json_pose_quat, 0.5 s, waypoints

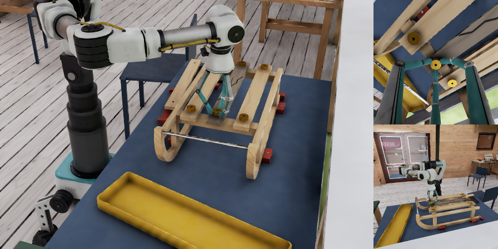R 602 -265 190, 0 0 -100, 95 30 0, 23, tips 0 -18 198, 15 10 198, -15 9 199. Base. Camera 795 -1445 907, -20 82 -54, 97 24 1
{"arm": {"position": [0.602, -0.265, 0.190], "rotation": [0.001, -0.590, -0.808, 0.000], "gripper": 0.023, "thumb": [0.000, -0.018, 0.198], "index": [0.015, 0.010, 0.198], "middle": [-0.015, 0.009, 0.199]}, "base": [0.000, 0.000, 0.000]}

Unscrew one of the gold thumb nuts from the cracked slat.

{"arm": {"position": [0.602, -0.265, 0.192], "rotation": [0.001, -0.810, -0.587, 0.001], "gripper": 0.030, "thumb": [0.000, -0.021, 0.198], "index": [0.018, 0.011, 0.199], "middle": [-0.019, 0.011, 0.199]}}
